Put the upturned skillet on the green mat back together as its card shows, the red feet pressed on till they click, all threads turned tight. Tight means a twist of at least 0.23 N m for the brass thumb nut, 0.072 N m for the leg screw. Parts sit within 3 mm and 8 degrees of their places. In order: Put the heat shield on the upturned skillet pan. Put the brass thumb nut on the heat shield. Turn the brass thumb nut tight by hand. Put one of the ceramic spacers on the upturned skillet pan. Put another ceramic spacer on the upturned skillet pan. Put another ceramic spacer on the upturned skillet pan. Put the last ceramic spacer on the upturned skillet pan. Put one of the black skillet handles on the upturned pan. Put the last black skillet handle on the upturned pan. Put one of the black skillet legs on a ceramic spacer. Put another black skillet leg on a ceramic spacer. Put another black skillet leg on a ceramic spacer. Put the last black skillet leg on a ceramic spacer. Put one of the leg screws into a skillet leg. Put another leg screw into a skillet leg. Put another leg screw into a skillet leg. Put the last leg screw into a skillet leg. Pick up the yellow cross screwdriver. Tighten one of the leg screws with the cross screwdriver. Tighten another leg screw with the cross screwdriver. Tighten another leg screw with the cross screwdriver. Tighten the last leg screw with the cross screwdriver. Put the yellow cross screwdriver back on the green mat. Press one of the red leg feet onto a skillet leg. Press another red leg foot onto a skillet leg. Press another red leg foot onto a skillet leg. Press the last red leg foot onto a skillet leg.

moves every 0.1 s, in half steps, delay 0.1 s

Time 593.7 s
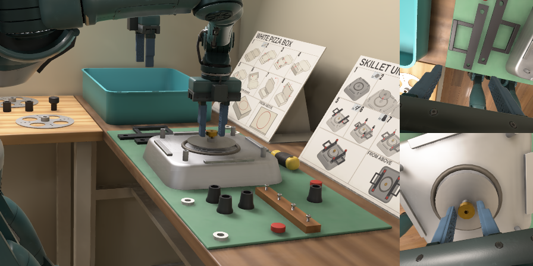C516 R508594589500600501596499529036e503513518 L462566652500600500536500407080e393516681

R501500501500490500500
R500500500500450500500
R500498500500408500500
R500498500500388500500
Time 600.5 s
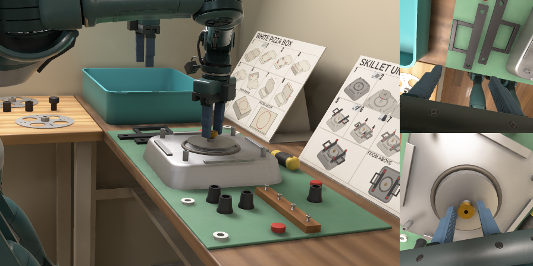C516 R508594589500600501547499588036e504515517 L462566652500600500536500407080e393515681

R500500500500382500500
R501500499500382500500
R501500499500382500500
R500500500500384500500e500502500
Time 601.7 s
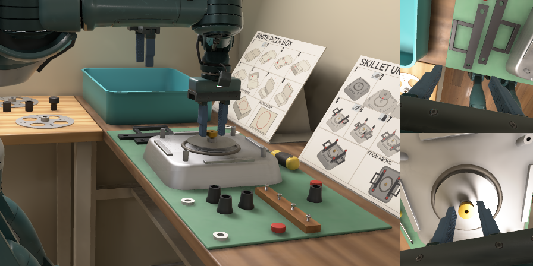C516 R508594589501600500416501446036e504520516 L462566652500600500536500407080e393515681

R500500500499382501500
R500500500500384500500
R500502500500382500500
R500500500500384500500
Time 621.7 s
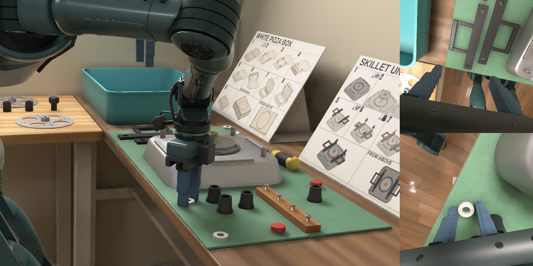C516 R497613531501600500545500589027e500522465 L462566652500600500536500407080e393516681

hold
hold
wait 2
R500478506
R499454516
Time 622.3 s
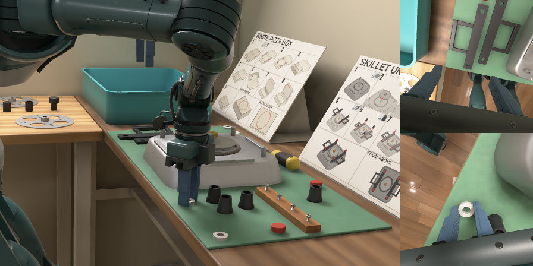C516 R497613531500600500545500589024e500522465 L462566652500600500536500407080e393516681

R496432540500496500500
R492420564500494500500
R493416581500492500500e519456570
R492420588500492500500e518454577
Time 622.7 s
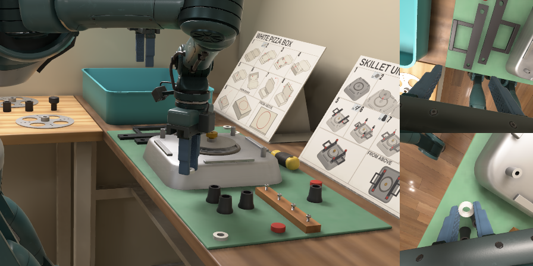C516 R496598541501600500542500591024e501516469 L462566652500600500536500407080e393516681

R492432585500494500500
R493446575500496500500
R496474551
R498500528
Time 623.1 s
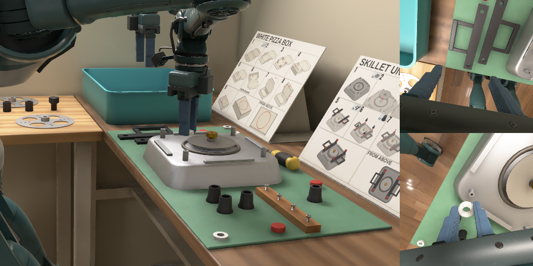C516 R494584558501600500538500592024e504508485 L462566652500600500536500407080e393516681

R499510510
hold
hold
hold
R500514500501498501500
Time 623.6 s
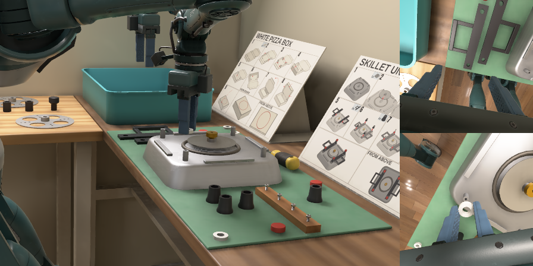C516 R494585561501600500539500592024e505509489 L462566652500600500536500407080e393516681

R500530500
R501538499
R500538500
R499532499
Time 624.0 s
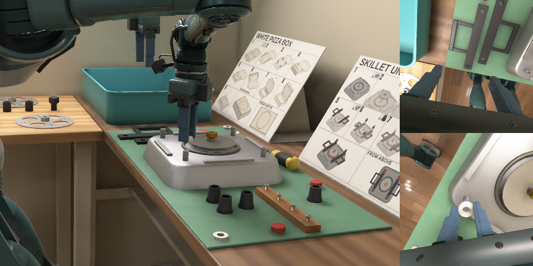C516 R494590560500600500538500593024e505512489 L462566652500600500536500407080e393516681

R499526499
R500518500
R500510500
R500504500
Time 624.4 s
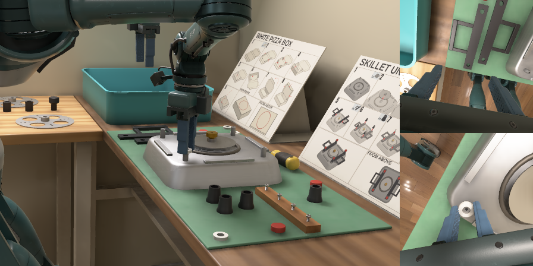C516 R494596560500600500538499593024e506515490 L462566652500600500536500407080e393516681

hold
hold
hold
R500510500
R500520500
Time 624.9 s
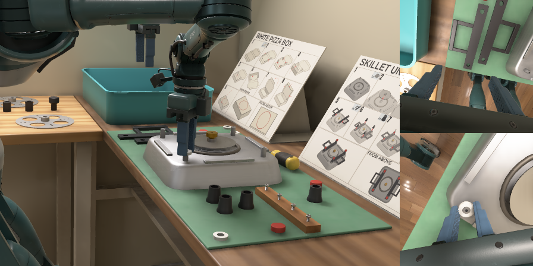C516 R494597560500600500538499593024e506515490 L462566652500600500536500407080e393516681

R500520500
R500514500500500500511
hold
R500502500
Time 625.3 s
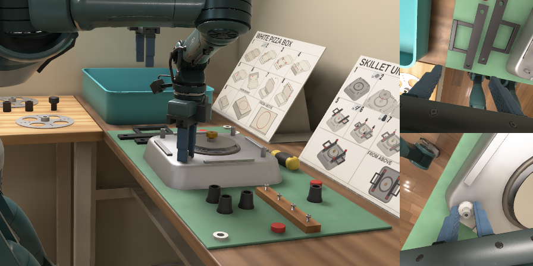C516 R494600560500600500538499593026e506518491 L462566652500600500536500407080e393516681

hold
hold
hold
R500474500e499480499
R501448493500502500507e497464483
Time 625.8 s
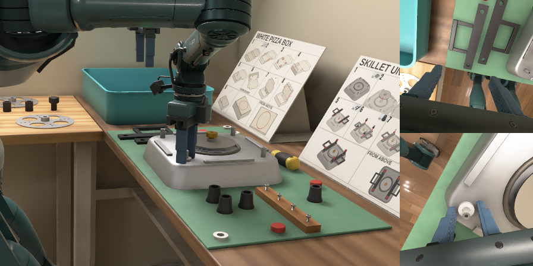C516 R494600560500600500538500593035e506518491 L462566652500600500536500407080e393516681

R511434461500510500500
R520434426500518500500
R528452397500528500500
R531474384499536501500
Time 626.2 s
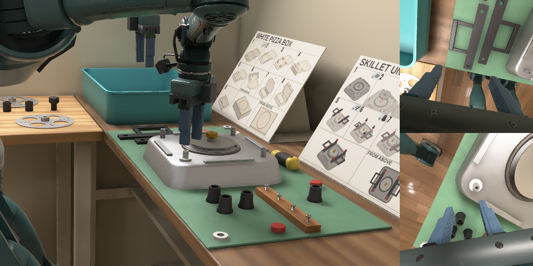C516 R497587550501600501546499589042e504510480 L462566652500600500536500407080e393516681

R533490380499538501500e448504377
R532498377500538500500e435506382
R531504376499538499500
R532508377497538500500
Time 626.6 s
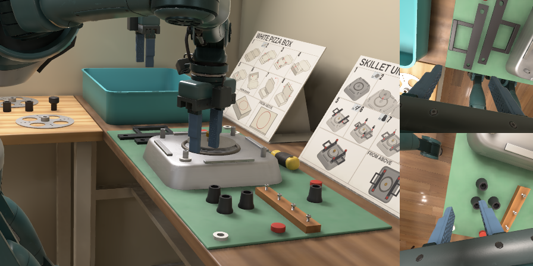C516 R504584523501600501569499572042e492510454 L462566652500600500536500407080e393516681

R533520380499538501500
R531536384499538501500
R522558409497528500500
R516572439499516499500
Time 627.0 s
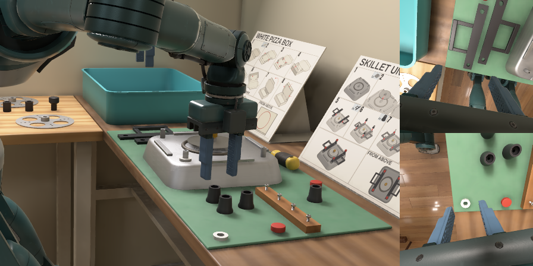C516 R510590498500600501587499550042e475517435 L462566652500600500536500407080e393516681

R510564469499508499500
R504546487
R501524499
hold
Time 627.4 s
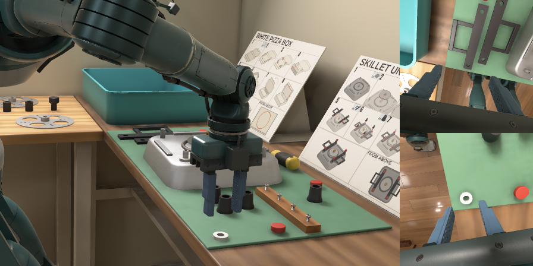C516 R512602492501600500589499546042e472521433 L462566652500600500536500407080e393516681

hold
hold
R499516501
R500534503
R500542503
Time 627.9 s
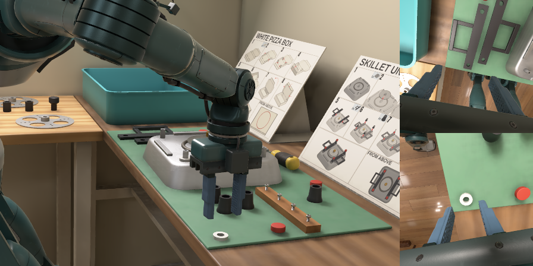C516 R512604492501600500589499546042e473521433 L462566652500600500536500407080e393516681

R499538501
R499530499
R500520500
hold
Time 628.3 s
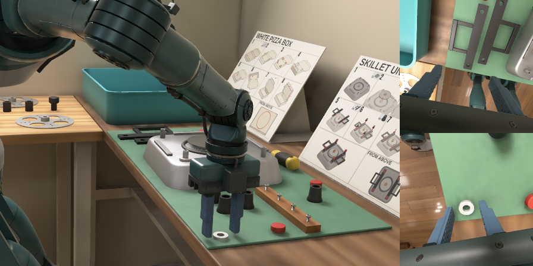C516 R512612493501600500589499546042e476522435 L462566652500600500536500407080e393516681

R500502500
R500500500500500500460
R500500500500500500460
R500500500500500500460
hold
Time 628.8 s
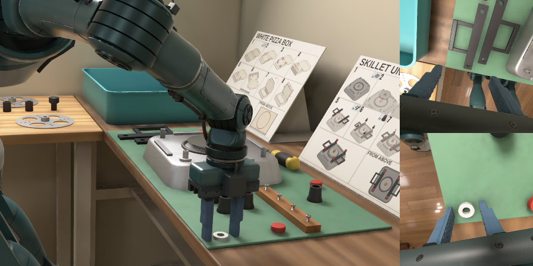C516 R512613493501600500589499546042e477523436 L462566652500600500536500407080e393516681

R500500500500500500460
hold
hold
hold
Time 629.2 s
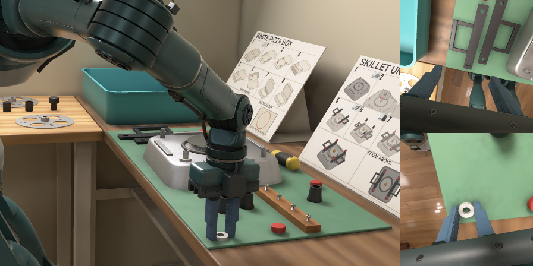C516 R512613493501600500589499546025e477523436 L462566652500600500536500407080e393516681

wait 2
R503480508
R506462522
R516450553500498500500
R524448583500494500500
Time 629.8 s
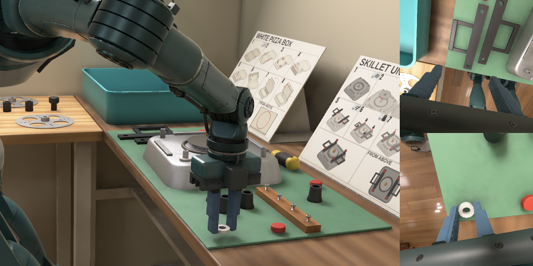C516 R512609495501600500589499546025e477522436 L462566652500600500536500407080e393516681

R530454599500494500500
R532460606500492500500
R531464608501492501500e565478591
R532466609501492501500
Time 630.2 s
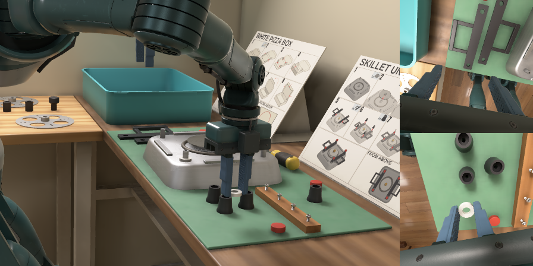C516 R519599515501600500587499550025e490518449 L462566652500600500536500407080e393516681

R532466609501492499500
R531468608501492499500
R532468609500492500500
R532468609500492500500
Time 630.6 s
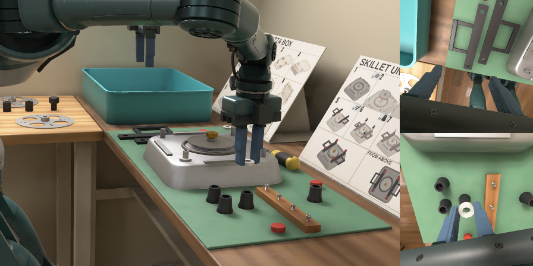C516 R525592538501600500584499555025e501515470 L462566652500600500536500407080e393516681

R532468609501492499500
R532470606501492499500
R530478599
R526486587500496497500
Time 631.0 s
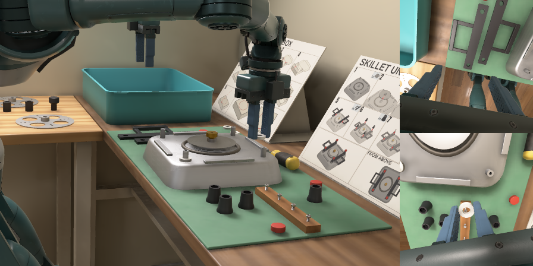C516 R532585562500600500580500560025e506514493 L462566652500600500536500407080e393515681

R516500559
R508512529
R505512510
R501506501500500500500
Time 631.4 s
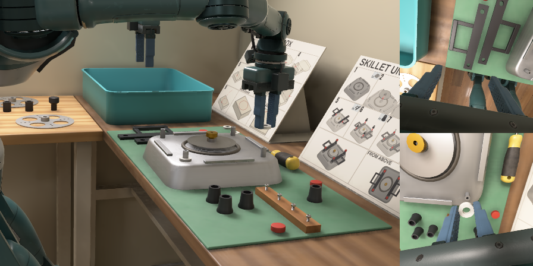C516 R536584575501600500579499561025e506516507 L462566652500600500536500407080e393516681

hold
R501500499
hold
R500502500
R500514500
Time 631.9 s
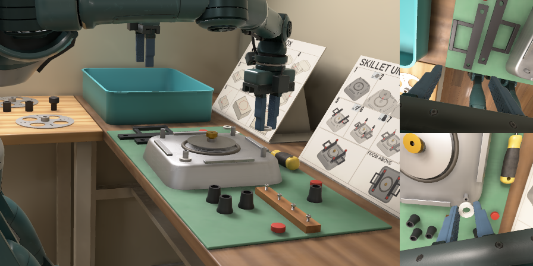C516 R536585576501600500579499561025e506516508 L462566652500600500536500407080e393516681

R500528500
R500538500501500501500
R500540500
R500532500
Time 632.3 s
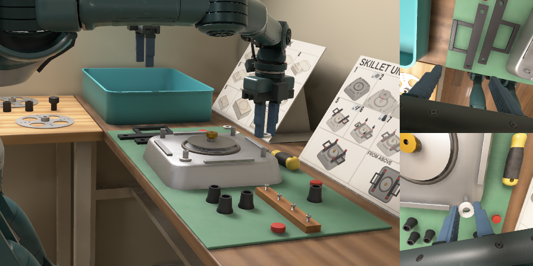C516 R536590576500600500579499561025e506519508 L462566652500600500536500407080e393516681

R500526500
R500518500
R500510500
R500504500
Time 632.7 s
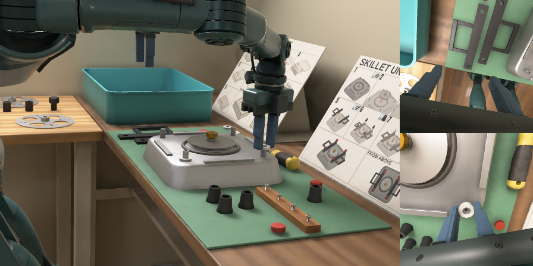C516 R536596576500600501579499561025e506522509 L462566652500600500536500407080e393516681

hold
hold
R500510500
R500520500
R500520500
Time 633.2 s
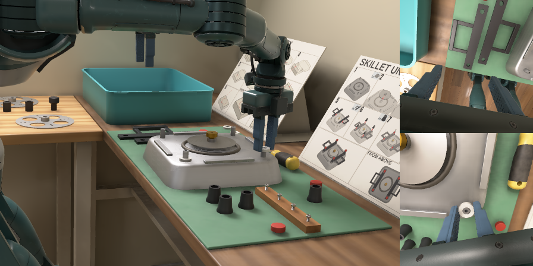C516 R536597576500600501579499561025e506523509 L462566652500600500536500407080e393516681

R500514500500500500510
hold
hold
hold
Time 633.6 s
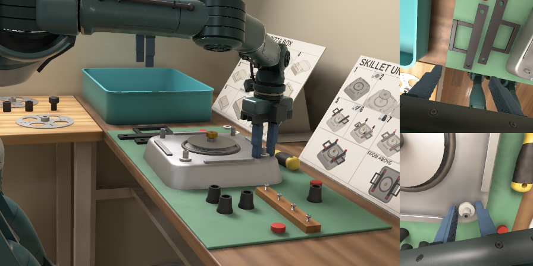C516 R536600576500600501579499561035e505525509 L462566652500600500536500407080e393516681

hold
hold
R500478500 L520512505500498500462
R500454497500496500540 L544524511501496499500
R495444479500472500540 L574540517504490496500
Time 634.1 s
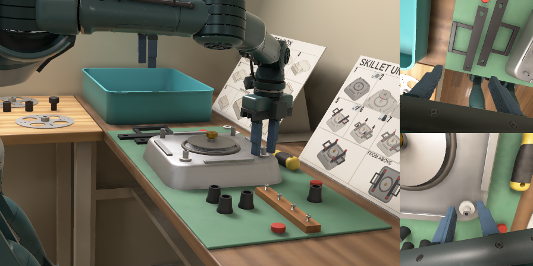C516 R536597576500600501579499562035e505524509 L465568653500600500537500407074e394516681

R489446459500444500540e505460450 L596552524508482491500
R489460457500428500536 L606558525511478488500
R489474462500424500500 L609558527512476487500e578510477
R490482466499422501500 L611558527512476484500e580516473
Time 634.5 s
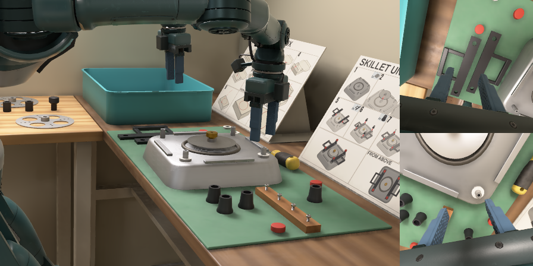C516 R534587568501600501547499588067e506517500 L485579658506600507549503413042e409519678

R490484466499420501500 L611556527511476483500e577522468
R489486468500420500500 L609558527511476483500
R489486468500422500500 L607558529511478483500
R490486466500422500500 L599556526508482486500
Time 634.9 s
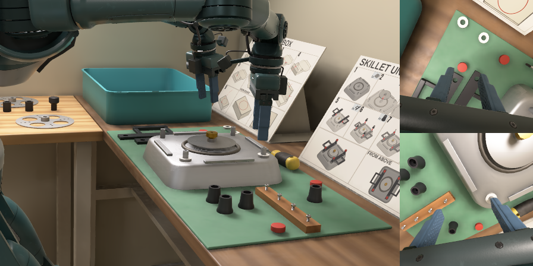C516 R532584561500600500490500599080e506515492 L508592664514598516564503423042e426523671

R490486466500422500500 L584554521505486488500
R489486465500422500500 L557544515504492493500
R489486465500422500500 L530532512503496494500
R489488465499422501500 L512516508
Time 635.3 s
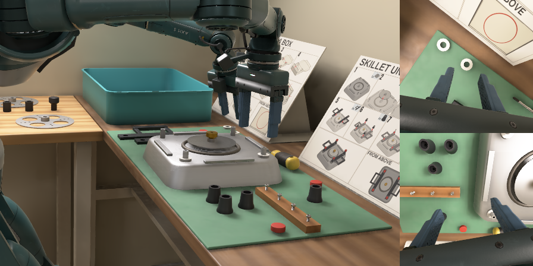C516 R529581553501600501436500577080e505514484 L523603667518596521571502429042e440530660

R489488468499420501500
R490488466500420500500e490490466
R490488464500422500500
R489486465500422500500
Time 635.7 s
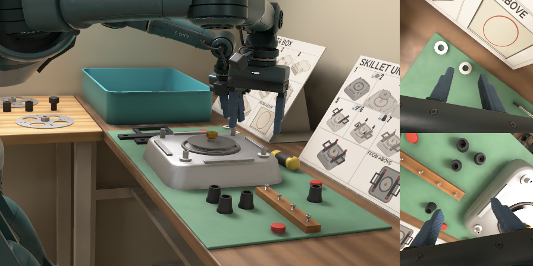C516 R527578546501600500404501529080e503513476 L524604668520596521571501430042e441532659

R489488465500420500500
R490488466500422500500
R490488466499422501500
R489488465499422501500
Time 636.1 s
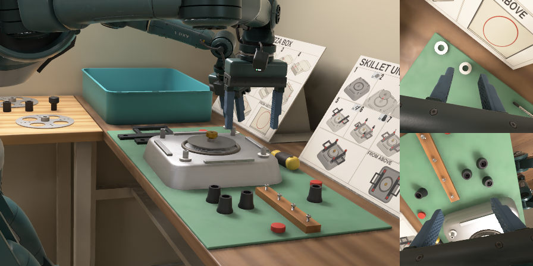C516 R525575538501600500404501471080e500513468 L524604668520596521571501430042e441532659

R489488465501420501500
R489488465501420501500e483494468
R490488466500422500500
R489488468500422500500
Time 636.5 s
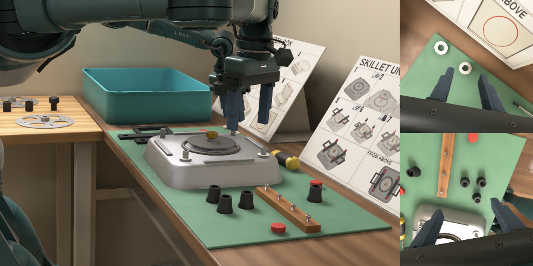C516 R523573531500600501437501422080e497513461 L524604668520596521571501430042e441532659

R489488465500420500500
R489488465500420500500
R490488464499422501500
R487486458499422501500
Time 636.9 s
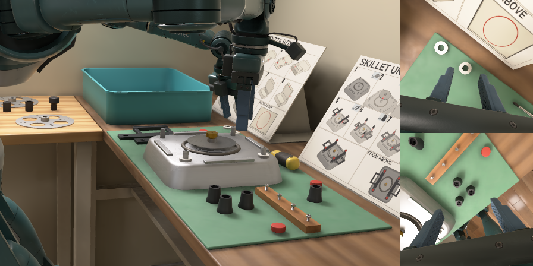C516 R520570523500600501491501400080e493513454 L524604668520596521571501430042e441532659

R486484454500428500500
R486484457500450500500
R489486465500474500500
R495492482500490500500
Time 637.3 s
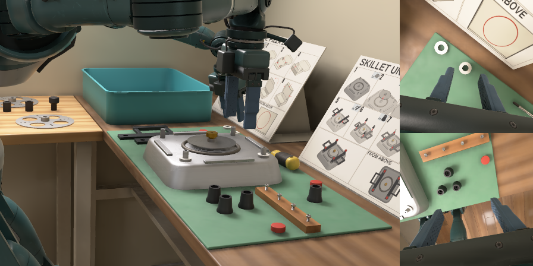C516 R517567514500600500534500406080e487514446 L524604668520596521571501430042e441532659

hold
hold
R500502500
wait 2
L503518503
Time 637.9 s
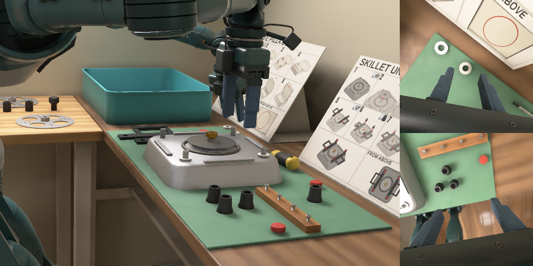C516 R517566513500600500537500407080e485515444 L524604668520596521571501430042e441532659

L506534505499500501500
L506544508
L507540507
L506530505
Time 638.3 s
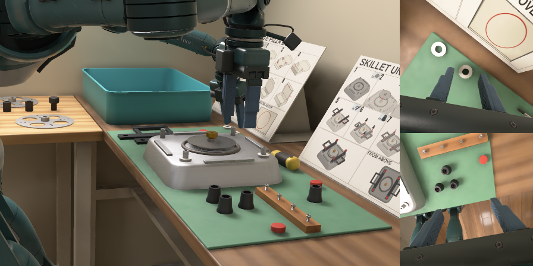C516 R517567513500600500537500407080e485515444 L525610669519596521571501430042e443535656

L504518504
L503510503
hold
hold
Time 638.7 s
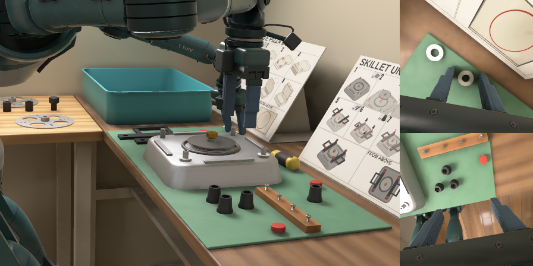C516 R517566513500600500537500407080e485515444 L525615670519596521571501430042e444538654

L500500500500500500460
L500500500500500500460
L500500500500500500460
hold
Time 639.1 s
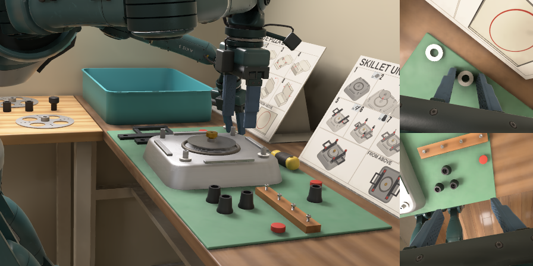C516 R517566513500600500537500407080e485515444 L526615670519596521571501430031e444538654

hold
hold
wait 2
L500478492500502500500
L498454476500506500500
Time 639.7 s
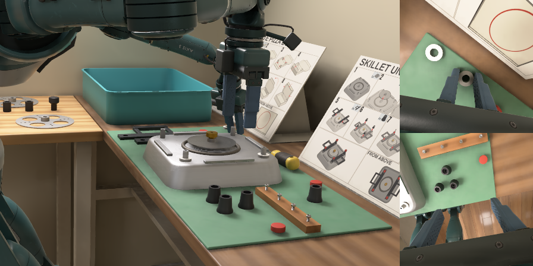C516 R517566513500600500537500407080e485515444 L526615670519596521571501430025e444538654

L495436444499520501500
L491432413500534503500
L491434393500542503500
L492440386499546501500
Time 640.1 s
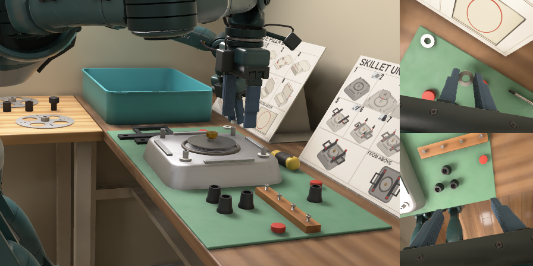C516 R517566513500600500537500407080e485515444 L525603659521596518560501420025e441531659

L492442383499550501500
L492446383499548501500
L493452387499542499500
L494464401499534499500
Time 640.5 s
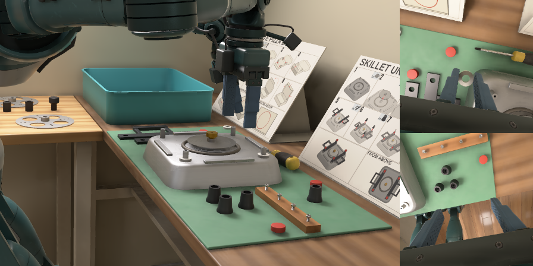C516 R517566513500600500537500407080e485515444 L523590634526596509529501404025e442524659

L495486432500522500500
L497506465
L500510486
hold
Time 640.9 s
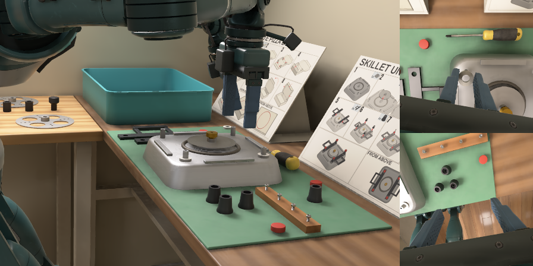C516 R517567513500600500537500407080e485515444 L522586619527596504513501401025e444523656

hold
hold
L500516500
L499532499
L499538499
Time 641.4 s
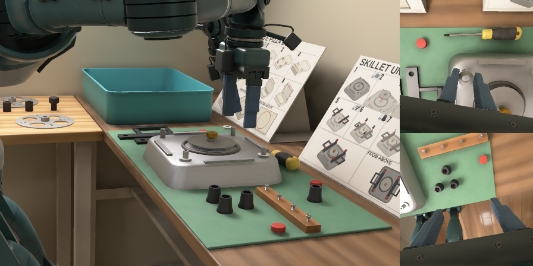C516 R517566513500600500537500407080e485515444 L522587618527596504513501401025e445524656

L500536500
L500532500
L500528500
L500518500
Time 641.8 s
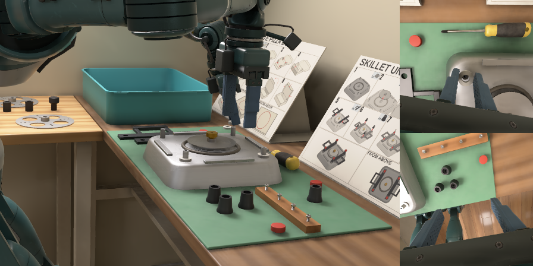C516 R517566513500600500537500407080e485515444 L522595618527596504513501401025e445527655

L500510500
L500504500
L500502500
hold
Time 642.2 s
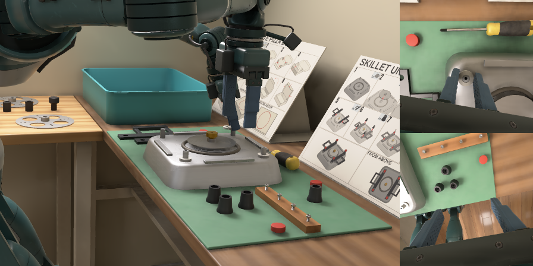C516 R517566513500600500537500407080e485515444 L522598618527596504513501401025e445529655

hold
L500510500
L500520500
L500520500
